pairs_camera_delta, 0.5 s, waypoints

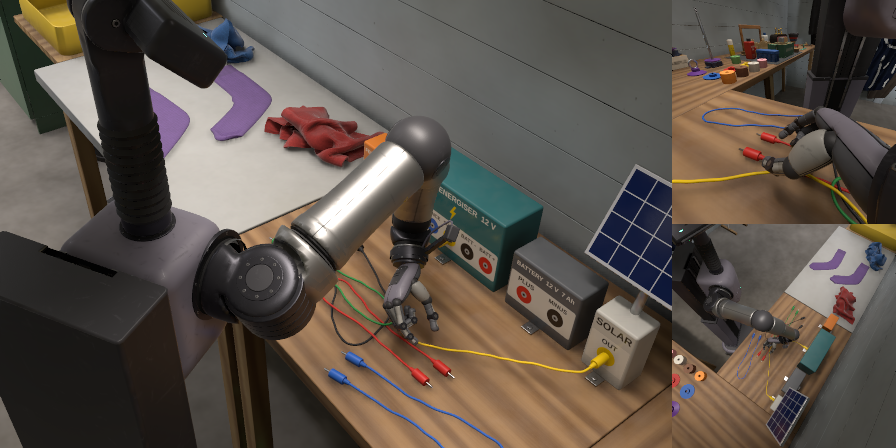R 144 178 1242, 47 88 -2, -77 40 -49, 20, tips 13 16 104, 12 62 105, 5 37 62, -8 34 56. Base. Camera 974, 0 -78 -63

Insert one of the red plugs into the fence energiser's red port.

position x=+25 y=+54 z=+3 rotation rx=+0.0 ry=-0.4 rz=-0.3 grip=+1 thumb thumb_x=+0 thumb_y=+0 thumb_z=+0 index index_x=+0 index_y=+0 index_z=+0 middle middle_x=+0 middle_y=+0 middle_z=+0 ring ring_x=+0 ring_y=+0 ring_z=+0 | base forward=+0 left=+0 turn_left=+0.0
